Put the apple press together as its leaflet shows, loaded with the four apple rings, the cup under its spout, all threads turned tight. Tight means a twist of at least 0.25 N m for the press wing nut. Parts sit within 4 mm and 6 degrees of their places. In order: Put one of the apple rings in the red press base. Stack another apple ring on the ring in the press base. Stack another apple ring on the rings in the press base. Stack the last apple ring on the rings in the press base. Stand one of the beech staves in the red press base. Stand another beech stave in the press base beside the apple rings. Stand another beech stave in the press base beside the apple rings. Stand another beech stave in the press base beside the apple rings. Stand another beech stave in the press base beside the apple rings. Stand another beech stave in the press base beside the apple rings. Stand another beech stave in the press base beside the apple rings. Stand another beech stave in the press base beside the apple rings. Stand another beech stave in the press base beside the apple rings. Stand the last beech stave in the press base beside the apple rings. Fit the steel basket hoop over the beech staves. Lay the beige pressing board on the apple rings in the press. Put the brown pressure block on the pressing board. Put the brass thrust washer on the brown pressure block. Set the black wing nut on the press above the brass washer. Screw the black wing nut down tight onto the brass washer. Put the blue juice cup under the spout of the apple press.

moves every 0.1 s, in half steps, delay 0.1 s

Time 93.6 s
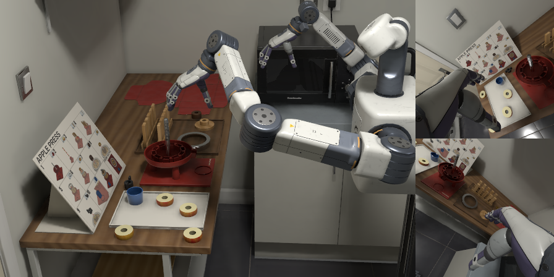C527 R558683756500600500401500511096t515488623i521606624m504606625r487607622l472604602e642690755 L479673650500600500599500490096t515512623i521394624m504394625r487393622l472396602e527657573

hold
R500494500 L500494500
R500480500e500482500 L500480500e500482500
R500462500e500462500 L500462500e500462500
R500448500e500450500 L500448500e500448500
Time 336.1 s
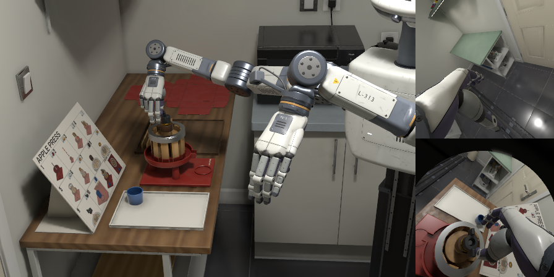C527 R451702694500600500485500401055t512511624i524581625m506581625r490540566l478539559e523668685 L524643487500600500559500581096t515512623i521394624m504394625r487393622l472396602e614627490

R544500494500478500500t504498500
R530500487499484498500t504500500e521512511
R516500488t504502500
Rt504503500
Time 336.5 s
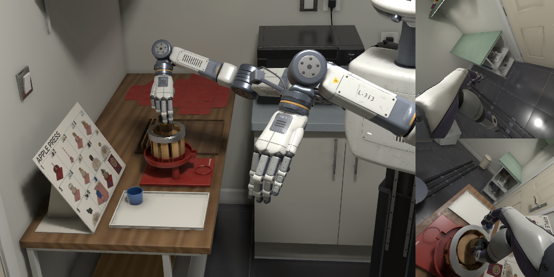C527 R459702693500600500499500400059t514508624i524581625m506581625r490540566l478539559e527671688 L524643487500600500559500581096t515512623i521394624m504394625r487393622l472396602e614627490

R502500499500500500500t504504500
R500500500t503505500
hold
Rt502505501
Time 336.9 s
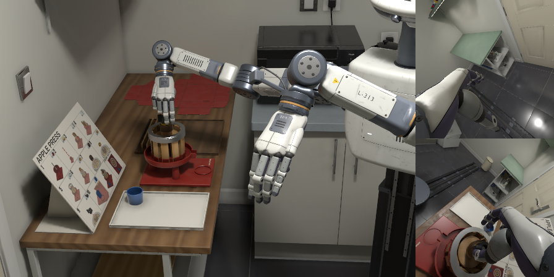C527 R459702692500600500500500400057t516509624i524581625m506581625r490540566l478539559e527671688 L524643487500600500559500581096t515512623i521394624m504394625r487393622l472396602e614627490

Rt502505501
Rt502505501
hold
Rt500502500i499497500m500498500
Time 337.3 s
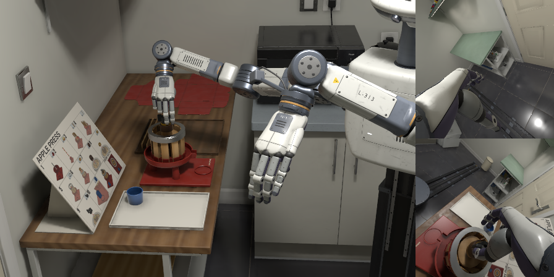C527 R459702692500600500500500400055t516512625i524581625m506581625r490540566l478539559e527671688 L524643487500600500559500581096t515512623i521394624m504394625r487393622l472396602e614627490

R498502501500496500500t499505499m500497499
R494504505500488500500t500517497i499491499m500492498r500500498l501501498
R489508511500478500500t501530493i499486498m500487496r500500497
R482510516500470500500t501534491i499485497m500485496l501501497e454442480
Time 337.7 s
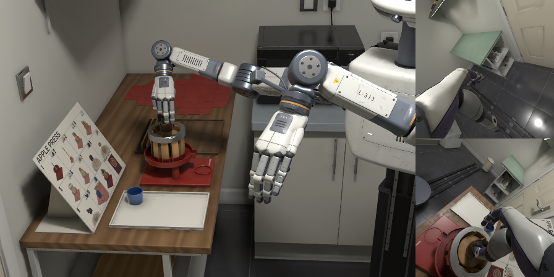C527 R459703693500600501504501400043t517517624i523575625m506576624r490540565l479539558e524668687 L525643487500600500559500581096t515512623i521394624m504394625r487393622l472396602e614627490

R478512514500466500500t496495501i501505501m500504502r500500499l501500500e443430468
R476512511498466501500t492485503i501509502m500508504r500500502l500500502e430424448
R480516500497472500500t488475504i501510502l500499503e428440437
R484516499499482498500t486481501r500500502l500500502e438458439
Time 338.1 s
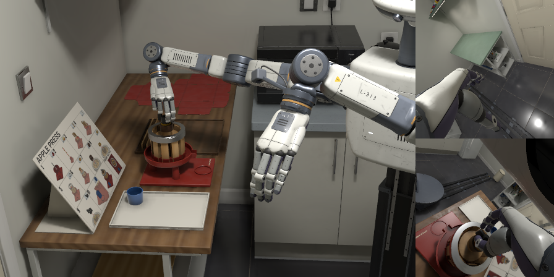C527 R456705696500600499526499403039t520521624i524575625m506575625r490540565l479540558e512655678 L525643487500600500559500581096t515512623i521394624m504394625r487393622l472396602e614627490

R492502506503492500500t492491500m500501500l500499501e460476455
R499492511502496503500t500501500e480486477
Rt504507500e493494490
hold
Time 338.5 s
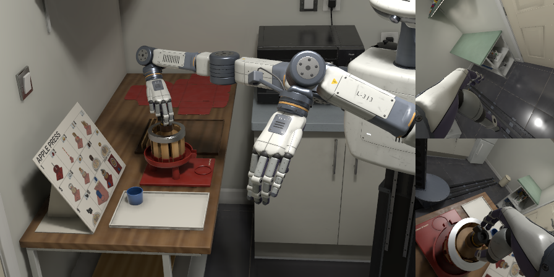C527 R455705697500600500531500405051t511511624i524576625m506576626r490540566l479539560e507652673 L524643487500600500559500581096t515512623i521394624m504394625r487393622l472396602e614627490

Rt503506500i500495500m500495500
Rt501505500
Rt501505500i500495500m500495500
R500500500500500500500t500504500i500495500m500494500
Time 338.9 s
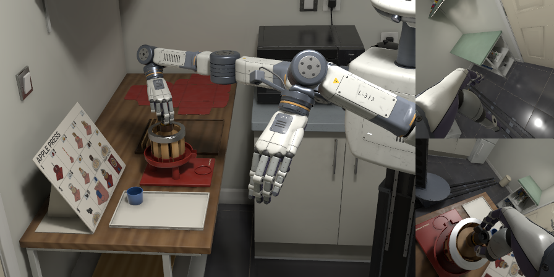C527 R454705697500600500532500405039t515519624i524572625m506572626r490540566l479539560e507652673 L524643487500600500559500581096t515512623i521394624m504394625r487393622l472396602e614627490

Rt500504500i500495500m500495500
R500500500t500504500i500495500m500494500
Rt500505500i500495500m500494500
Rt501500500i500495500m500494500
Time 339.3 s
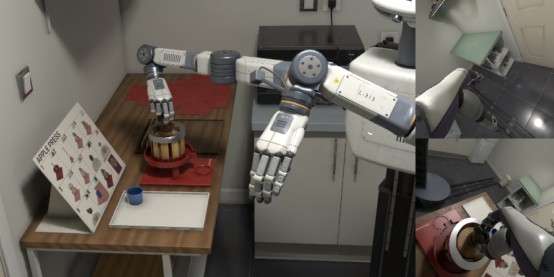C527 R455705697500600500532501405029t515523625i524566625m506566626r490540566l479539560e507652673 L525643487500600500559500581096t515512623i521394624m504394625r487393622l472396602e614627490

Rt500499500i500495500m500499500
Rt501511498i499496499m500495498r500500499l500501499
Rt502527492i498490496m500489494r500500497l501501498
Rt503533489i498487495m499486493l501500497
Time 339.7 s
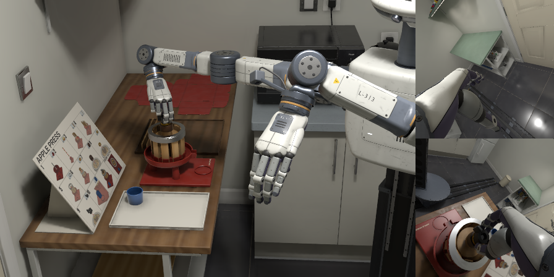C527 R455705697500600501532501405026t515523625i524563626m506564626r490540566l478539559e507652673 L525643487500600500559500581096t515512623i521394624m504394625r487393622l472396602e614627490

R498500501500504500500t502527491i498489496m499488494r500500497l501500497
R498500501500510500500t502527492i498488496m499487495r500500497
R499506498499516498500t502526492m500487495r500500497l501500498e515508519
R499506498499518498500t502527491i498486495m500486494r500500497l500500498e539512548
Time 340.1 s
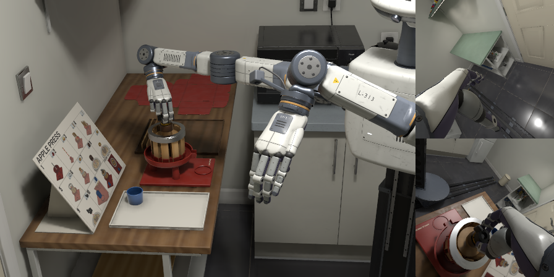C527 R455705697500600500528500404023t515525624i524564625m505563625r490540562l479539556e508652673 L525643487500600500559500581096t515512623i521394624m504394625r487393622l472396602e614627490

R498500501500520500500t503532488i498485495m500485494l500500498
R498498504501522502500t504536486i498485495m500484493r500501497l500500498
R497498502501522502500t505537485i497483494m500482492l500501498
R498500501500522500500r500501498e534524524
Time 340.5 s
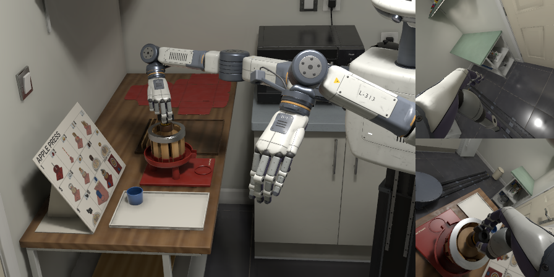C527 R455705697500600500515500401023t515526624i524563625m506564626r490540559l479539553e517655683 L525643487500600500559500581096t515512623i521394624m504394625r487393622l472396602e614627490

R500500500500546500500t504535486i497482493m499481491r500501498l500501498e553552540
R500500500500576500500e583590545
R498500501501600502500e603606542
R500500503501610502500r499502499l500501499
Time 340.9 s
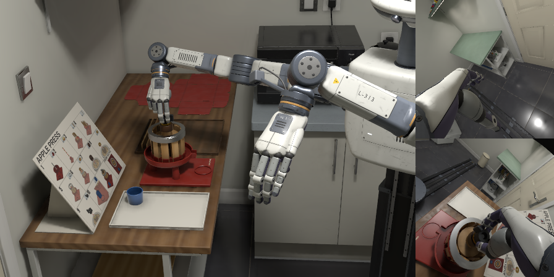C527 R454705697501600501478501402023t514526624i525563625m506563626r490541556l478541551e531669691 L524643487500600500559500581096t515512623i521394624m504394625r487393622l472396602e614627490

R498500501501614502500e591598510
R498500501498614501500
R498500501498606501500t509535486
R498498504500594500500t513535486
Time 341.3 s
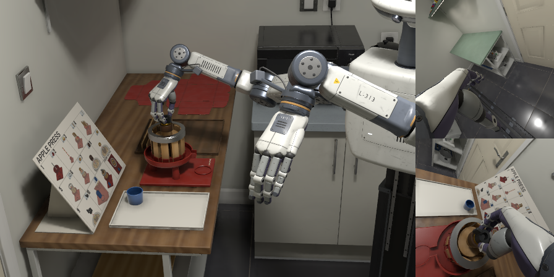C527 R455706697501600500418500443021t507527623i525561625m506565626r490543556l478542551e547686692 L525643487500600500559500581096t515512623i521394624m504394625r487393622l472396602e614627490

R498498504501574502500t517535486i496486494m499479490
R498498507501556502500
R500498503500536500500t521534486i495484494
hold
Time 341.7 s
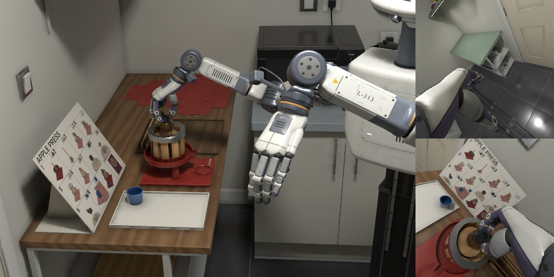C527 R454706698499600500401499485019t504528623i526562625m504562625r490543556l478542551e552689692 L524643487500600500559500581096t515512623i521394624m504394625r487393622l472396602e614627490

Rt522534486i495482493m501483492
R503498498502502499500
Rt523534486i496479492
hold
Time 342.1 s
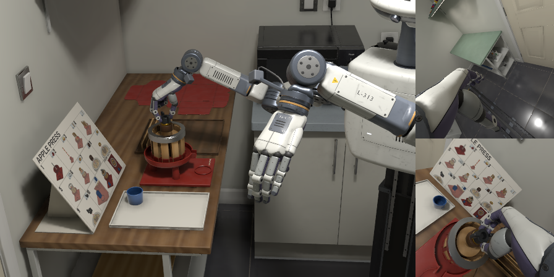C527 R454706698499600500401499490019t506529623i524563625m505561625r490543556l478542551e552690692 L524643488500600500559500581096t515512623i521394624m504394625r487393622l472396602e614627490

R504498495500506497500
R504498495500520497500t523535485i496479491
R505498494500536497500
R505498494500538500500
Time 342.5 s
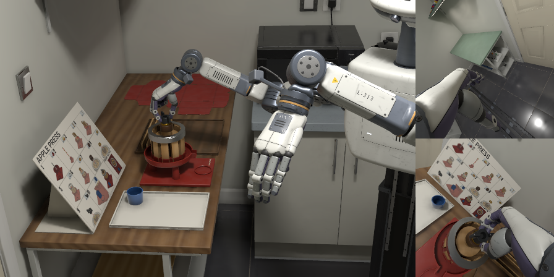C527 R454706698500600500400500497019t506528623i523563625m506561625r490543556l478542551e553690691 L524643488500600500559500581096t515512623i521394624m504394625r487393622l472396602e614627490

R505498494500530500500
R505498494502518499500
hold
R505498494500504497500m499482491
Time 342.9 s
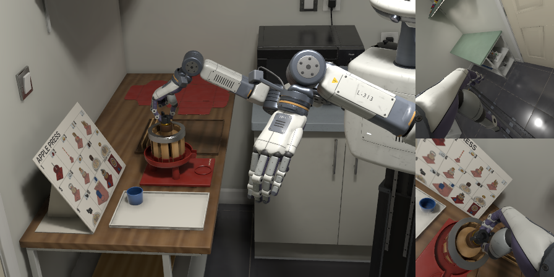C527 R454706698499600500401499513019t503529622i522563625m507562625r490543556l478542551e553691691 L524643488500600500559500581096t515512623i521394624m504394625r487393622l472396602e614627490

hold
Rt523534486i499481492m498483491
Rt513516496i499491497m498491496
Rt500499500i499500500m499500500
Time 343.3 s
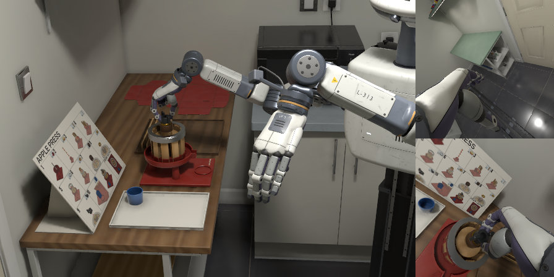C527 R454706698499600500401499513018t504529622i523563625m507562625r490543556l478542551e553691691 L524643488500600500559500581096t515512623i521394624m504394625r487393622l472396602e614627490

Rt500497500i499503500m500502500
Rt501495500i499504500m500504500
Rt506489501i500511500m500511500r500498502l500499502
Rt509489501i501513500m499512499r500499504l500499503
